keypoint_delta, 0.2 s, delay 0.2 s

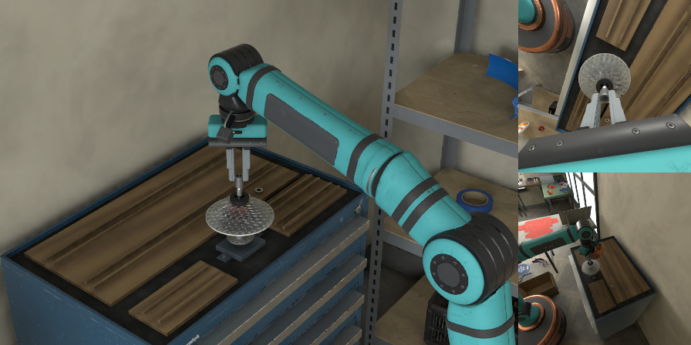R -47 893 1454, 0 100 0, -100 0 2, 16. Camera 1073, 0 52 85, 100 1 0

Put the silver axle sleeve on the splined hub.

R500506501485499500516499499
